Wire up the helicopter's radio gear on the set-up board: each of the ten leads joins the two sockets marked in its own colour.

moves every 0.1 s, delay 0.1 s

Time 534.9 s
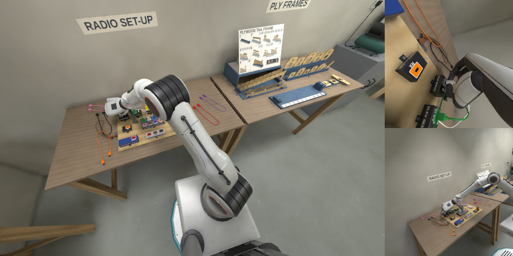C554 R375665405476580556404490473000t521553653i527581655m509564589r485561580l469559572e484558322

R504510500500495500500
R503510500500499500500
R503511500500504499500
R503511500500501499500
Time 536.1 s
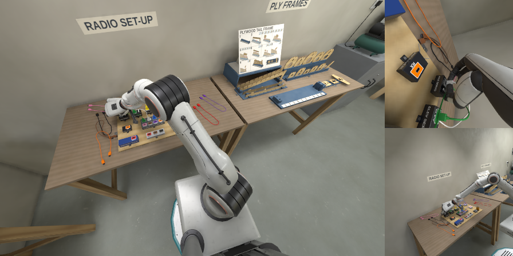C554 R375666405476580555405491471000t520554653i527582655m509564589r485561580l469559572e484559323

R503503500498490500500
R503504500496493499500
R503504500496501500500
R503504499496509502500
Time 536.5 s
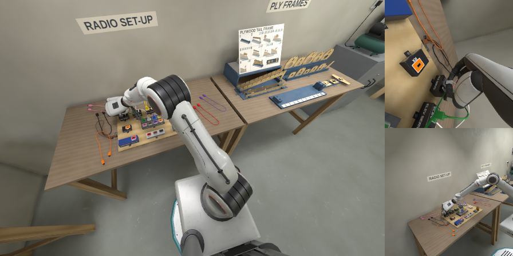C554 R375665404471582550408490462000t522554653i526582656m509564589r485561580l469559572e485560325

R503504498499512503500
R503504498503513504500
R503504498505512502500
R503505498506509499500
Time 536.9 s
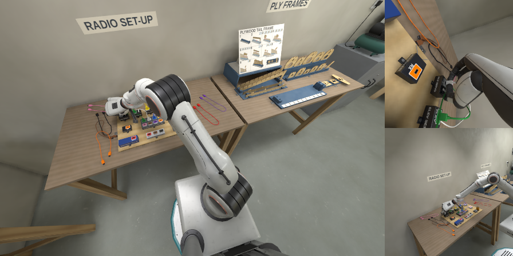C554 R376665404476580555403486479000t520554653i527582656m509564589r485561580l469559572e484557320

R503505498505504496500
R503505499503498495500
R503504500501493496500
R503505501500491496500
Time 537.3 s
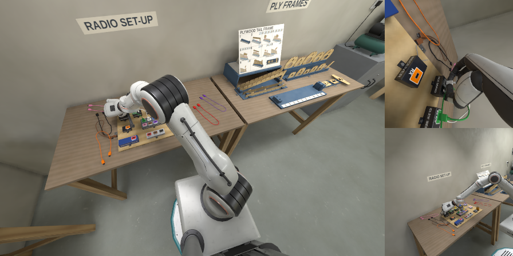C554 R376665404481578560402492480000t521554653i527582656m509564589r485561580l469559572e484557320

R504505501498493498500
R504505501497497501500
R504506501496499502500
R504507500496500501500
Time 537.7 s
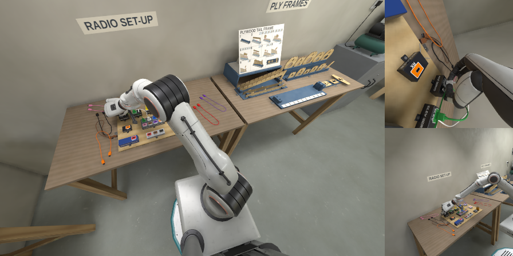C554 R376665404478579557404493472000t521554653i527582656m509564589r485561580l469559572e484558321

R504508500498500501500
R504509500501500501500
R504510500
hold
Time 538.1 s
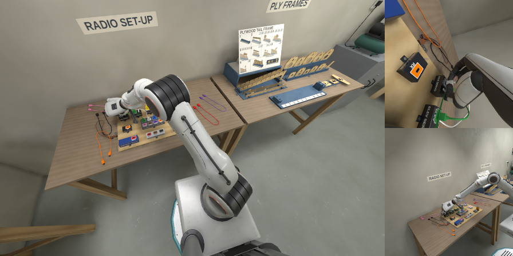C554 R376666404476580556404490473000t521554653i526582656m509564589r485561580l469559572e484558322

hold
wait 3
Rt505513494i502486493m500499505r500499502l501499502
Rt504501499i500497498m500497511r500497509l502496506
Rt504494502i499504501m499500511r500497512l501498508
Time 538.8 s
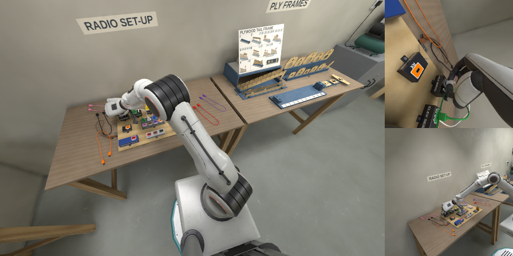C554 R376666404476580556404491473000t521554653i526582656m509563592r486560581l469558574e484558322

Rt504492502i499504501m499499507l500499506
Rt505491503m499500506r500500506l500499503
R504507500t506490504m500500507l500500502
R503501499t507490505m500501507l501500502
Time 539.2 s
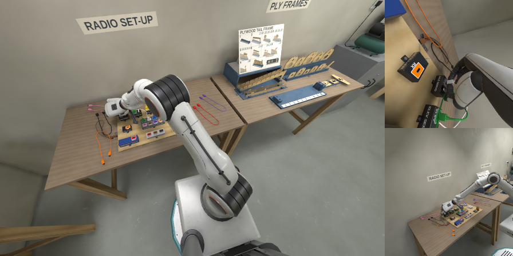C554 R376666404476580556404491472000t521553651i525587657m509562601r486557592l469556581e484558322

R502495499500499500500t507489505m500501507l501500503
R502491499503498499500t507489505i500498500
R502489499506497498500i500498499m500500501
R501489498508496497500t502493503m500499497
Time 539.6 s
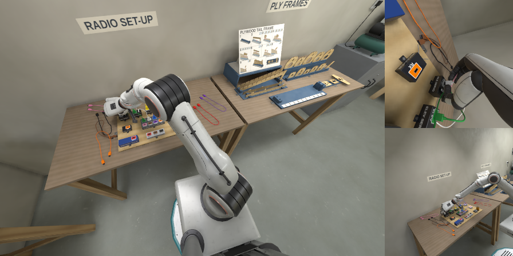C554 R375664404477579556405493471007t527547655i525588657m509562610r486557594l470556584e485557321

R501491499507496497500t499499500
R501495499504498498500t496505498m500500497
Rt496506497
hold
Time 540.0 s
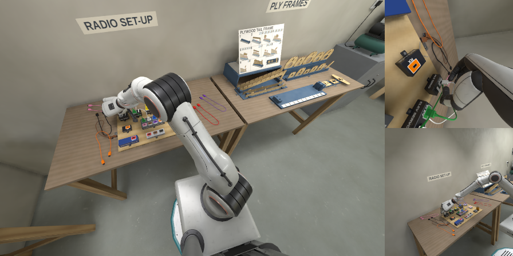C554 R376660404477575563406500466010t527542656i525586656m509561607r486557594l470556584e485555319

Rt499502499
hold
Rt500499500i500499500
R499498499t500504500i501495500
R496499499
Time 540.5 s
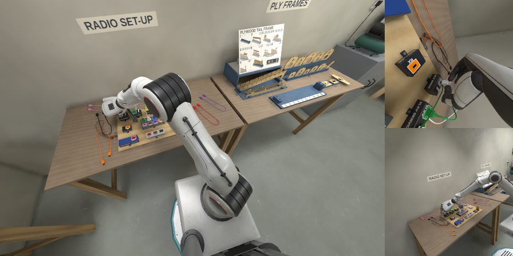C554 R375660404477575563406500466006t524547654i525586656m509562606r486557594l470556584e485555319

R496499499i500495500
Rt500503500i500495500
R502499500t500503500i500495500
Rt500503500i501495500
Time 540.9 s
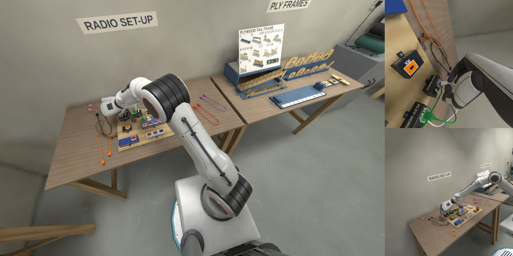C554 R374660404477575563406500466000t524551655i526580657m509561605r486557594l470556584e484556319

R504500499t500500499i500498499
R505500499t501509495i502490494m500500497r500500497l500500498
R505501499t503518490i504482488m500499495r500500496l501500496
R505501499t503522488i505478486r500500496
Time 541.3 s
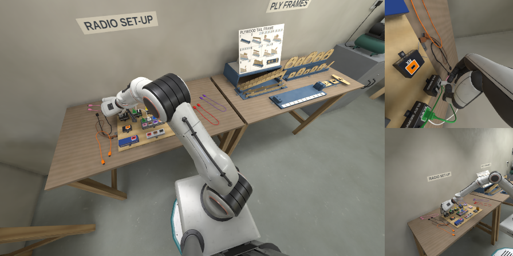C554 R375660404477574563406500466000t524552654i526579657m509561604r486557593l470556583e485555319

R504502499m500500495r500500496l501501496
R502503500t503523488m500500495r500500496l501501496
R502505500i505477485m500500495r500501496
R502508500m500500496r500501496l500501497
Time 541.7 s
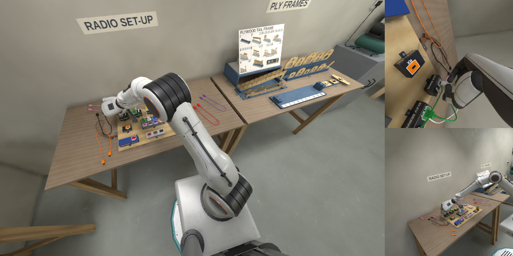C554 R375660404477574563406499466000t524552655i526579657m509561597r486557587l470557578e485555319

R503511500t504523487m500500496r500501496l500501497
R503514499m500500496r500501496l500501497
R504514499
Rm500502498r499501497l500501498
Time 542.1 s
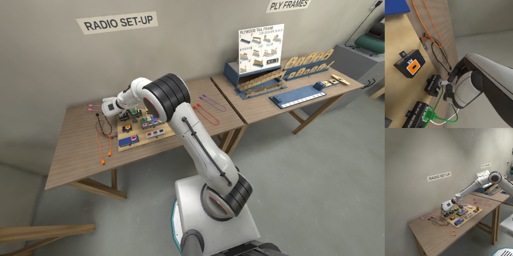C554 R375662404477574563406499466000t522553654i526579657m509561592r486558583l470558574e484556319

R504507499500499499500
R504503500
R503501500m500502499r500502499l500501499
hold
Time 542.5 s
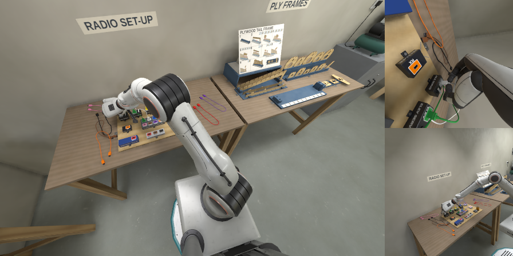C554 R375662404477574563406500465000t523552655i526579657m509563590r486559580l469559573e485556319

hold
R502500499t504521488i505479487m500500499r500501499
R501499499t503517491i504483490
Rt503513494i503487493
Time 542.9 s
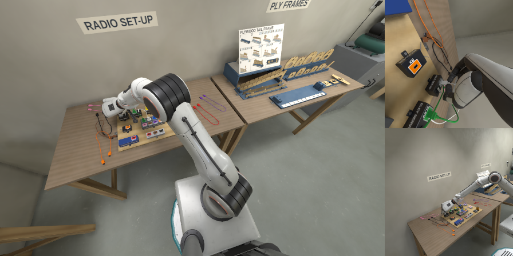C554 R375661404477574563406500465000t523552655i526579657m509564589r486561579l469560572e485556319

R501499499t502510495i502490495
R501498499t502507496i502492496
R502497499i501493496
Rt501506497i501494497
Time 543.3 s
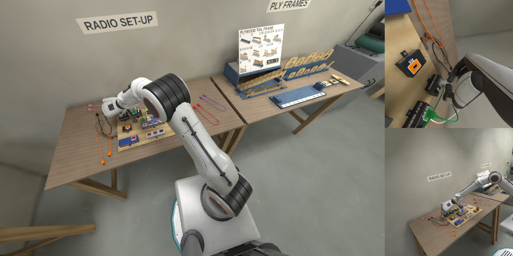C554 R375661404477574563406500465000t524552655i526578657m509564588r486561579l469560572e485556319

Rt501505497
R501497499i501495498
Rt500503498i500497498m500500502r500500501l501499501
Rt500502499i500498499m500499504r500499503l501498503
R501498499t500502498m500499505r500498504l501498504
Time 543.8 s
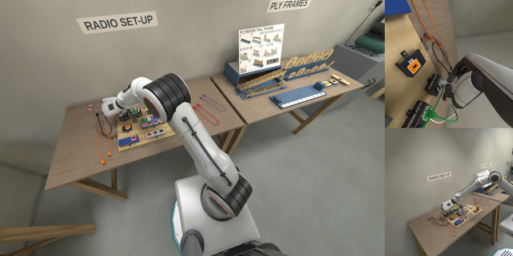C554 R375661404477574563406500465000t524552655i526578657m509564589r486561580l469560572e485556319

Rm500499505r500499504l501499504
hold
R501498498
hold
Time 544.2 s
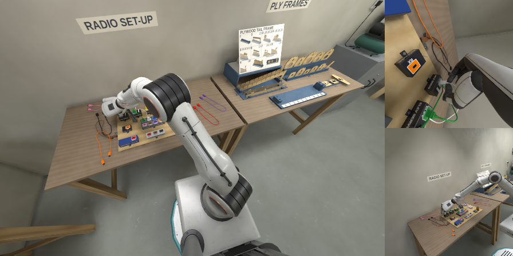C554 R375661404477574563406500465000t524552654i526578657m509563595r486559585l470558577e485556319

hold
Rm500500501r500499501l501499501
hold
Rt500501500i500499500l500500501
Rt501500500i500499500m500500499r500501499l500501499
R501498499t500499500i500501500l500501499
Rt500498500i500502500
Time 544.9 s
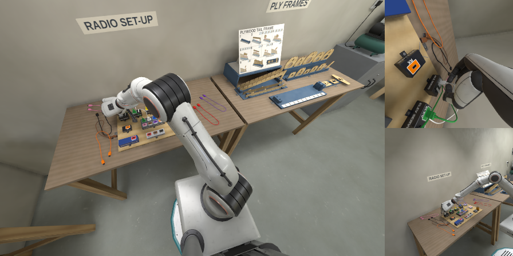C554 R375661403477574563406500465000t524551654i526578657m510562595r486559585l469557577e485555319

Rt500497500i500503500
Rt500493500i499508500m500500503r500499503l500500502
Rt501496500i499508499l500499502
Rm499500503r499500504l500499502
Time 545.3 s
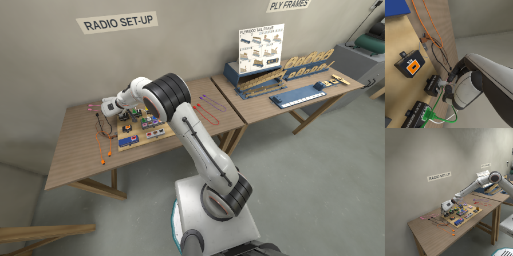C554 R375660403477574563406500465006t524546654i525584657m510562596r486559587l469557578e485555319

Rm499500503r499500503l500500502
Rm500500503r500500503l500500502
Rm500500503r500500503l500500502
R502498498i500499500m500500503l501500502
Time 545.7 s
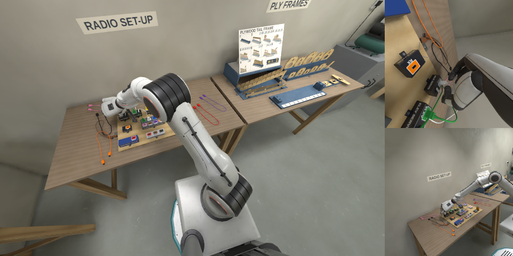C554 R375660403477574563406500465008t525545654i525588656m509562601r486559591l469557581e485555319

R503496494m500500503r500499502l501500502
R504494490m500500503l501500502
R506489485m500500503r500499501l500499502
R508483481r500499501
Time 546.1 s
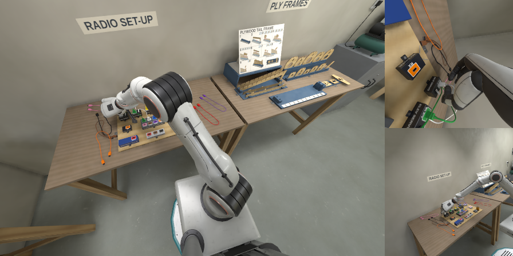C554 R376659400477574563406500465008t525545654i525588657m509562604r486558593l470557583e486554317

R509478481l501499501
R511477484500500500500
R515474485500501502500
R520466482500502504500
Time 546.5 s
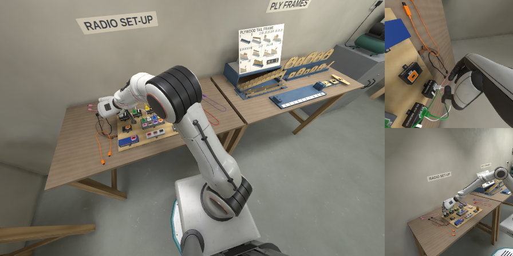C554 R380649393476574563406499465008t525545654i525588657m509562605r486557594l470555584e491546311

R526462482498503505500
R532463485496506507500
R537469492495510509500
R541476498495512510500
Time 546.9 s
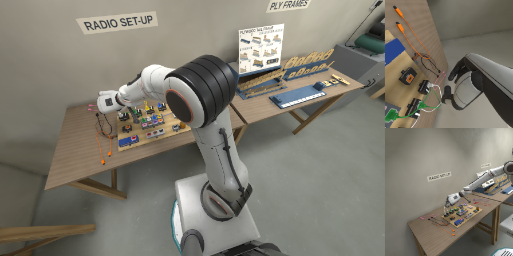C554 R394632386473573563404486475008t525545654i525588657m509562605r486557594l470555584e508534298

R543481503495514509500
R543485507494515509500
R541488508495515509500
R539491510496515508500
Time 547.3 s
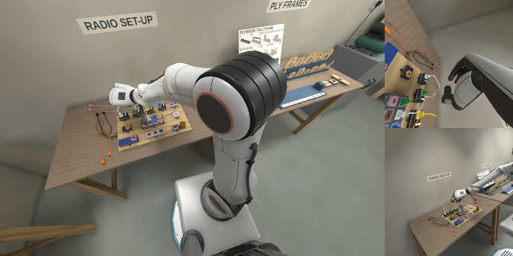C554 R409626388474574562404472494008t525545654i525588657m509562605r486557594l470555584e517531291

R538493511496516508500
R536493511496516508500
R535493510497516507500
R535493510498516507500
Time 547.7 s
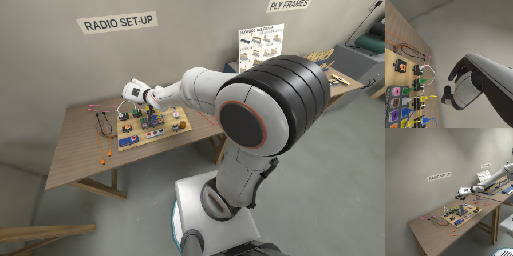C554 R425623393479575563410460517008t525545654i525588657m509562605r486557594l470555584e524529284

R534494510498516507500
R534495511498516507500
R534496512497516506500
R533497513497516506500
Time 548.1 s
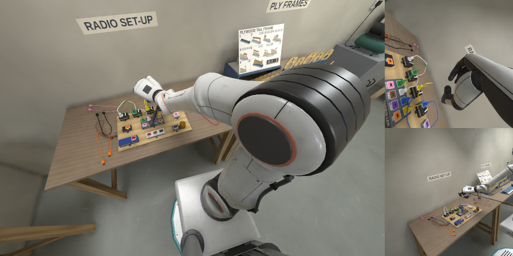C554 R442620398486576563424451542008t525545654i525588657m509562605r486557594l470555584e529528277

R532499513498516505500
R531501513497517504500
R530503514496517504500
R530504515496516504500
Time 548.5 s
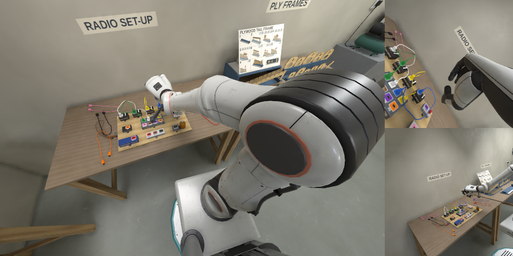C554 R454621403493578562438448559008t525545654i525588657m509562605r486557594l470555584e531528276

R530506516496516504500
R529507516496517503500
R528509517495517503500
R527511518494517503500
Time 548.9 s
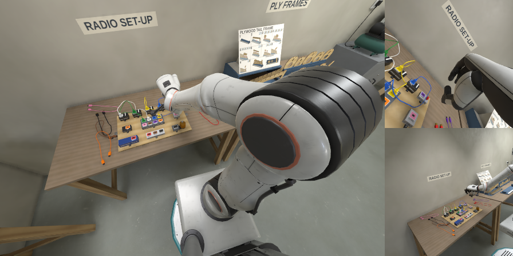C554 R468625410503583556460450577008t525545654i525588657m509562605r486557594l470555584e529528278

R527513519493518502500
R527515519493517502500
R526516519493517503500
R527517520492518504500
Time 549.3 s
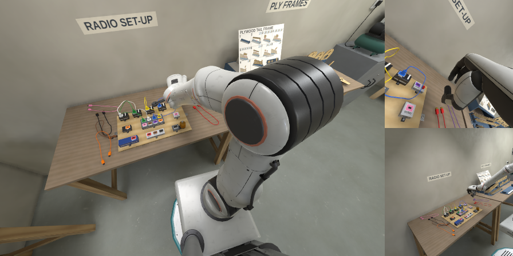C554 R480632418511589544484458589008t525545654i525588657m509562605r486557594l470555584e525529286

R527518521491518504500
R528518522491517504500
R530519523491518505500
R532520524491518506500
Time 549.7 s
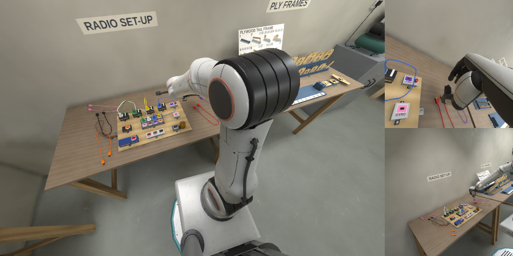C554 R492641426513596526512472595008t525545654i525588657m509562605r486557594l470555584e521532298

R534522525491518507500
R537524526491519509500
R540526528491518510500
R544528529492518510500
